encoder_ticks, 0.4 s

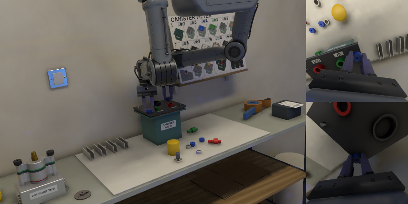R joints 9 0 -38 81 12 -86 54, 436 -37 199, 10 -6 -99, 49 87 0, 24. L joints -14 5 -17 105 -8 -90 -4, 327 149 198, 0 0 -100, 48 87 0, 25. Torso joints 733. Base. Camera -977 865 651, 84 -48 -27, -52 -85 -9
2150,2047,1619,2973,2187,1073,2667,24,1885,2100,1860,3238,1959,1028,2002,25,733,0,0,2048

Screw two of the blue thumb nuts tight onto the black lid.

2154,2044,1611,2965,2214,1070,2697,14,1885,2099,1867,3238,1922,1029,1952,14,733,0,0,2048
